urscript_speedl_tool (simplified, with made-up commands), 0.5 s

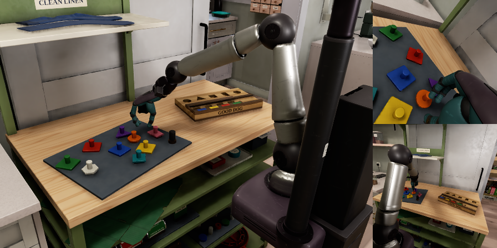R -147 531 1050, -4 100 1, -97 -4 26, 27, tips 15 26 125, 24 68 125, 6 68 125, -10 41 66, -21 39 60. Base. Camera 625, 1 45 89, 100 -2 0

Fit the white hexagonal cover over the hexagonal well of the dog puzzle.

speedl(in_tool([0.227, 0.090, 0.003, 0.01, -0.01, 0.26]), a=5)
rq_move(180)
set_thumb([0.000, 0.000, 0.000])
set_index([0.000, 0.000, 0.000])
set_middle([0.000, 0.000, 0.000])
set_ring([0.000, 0.000, 0.000])
set_little([0.000, 0.000, 0.000])
set_base([0.000, 0.000, 0.000])
